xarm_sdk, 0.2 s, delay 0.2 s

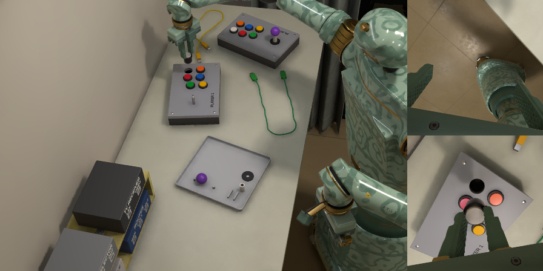R 551 -549 150, 0 1 -100, -88 -48 -1, 24. L 408 338 269, 0 0 -100, 0 -100 0, 110. Base. Camera 786 951 1426, -11 -65 -75, -96 26 -8
right.set_servo_cartesian([551.3, -549.4, 150.2, -179.7, 0.6, -61.6])
right.set_gripper_position(186)
left.set_servo_cartesian([408.4, 338.1, 269.2, 180.0, -0.1, 0.1])
left.set_gripper_position(850)
base.move(0.0, 0.0, 0.0)

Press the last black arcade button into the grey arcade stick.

right.set_servo_cartesian([552.6, -566.5, 110.9, -179.8, 0.2, -61.6])
right.set_gripper_position(111)
left.set_servo_cartesian([408.7, 338.3, 268.9, 180.0, -0.1, 0.1])
